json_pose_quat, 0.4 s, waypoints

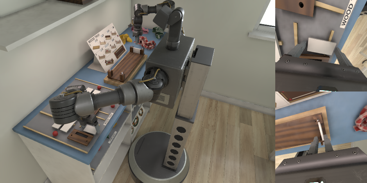R 467 -536 165, 0 0 -100, 0 -100 0, 20. L 389 362 28, -13 0 -99, -99 0 13, 97. Base. Camera -108 885 948, 27 -69 -67, -92 -39 3
{"right": {"position": [0.467, -0.536, 0.165], "rotation": [0.000, -1.000, 0.000, -0.001], "gripper": 0.020}, "left": {"position": [0.389, 0.362, 0.028], "rotation": [0.046, 0.705, -0.707, -0.046], "gripper": 0.097}, "base": [0.000, 0.000, 0.000]}

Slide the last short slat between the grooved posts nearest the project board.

{"right": {"rotation": [0.002, -1.000, 0.000, 0.001]}, "left": {"position": [0.389, 0.362, 0.027], "rotation": [0.044, 0.703, -0.708, -0.042], "gripper": 0.075}}
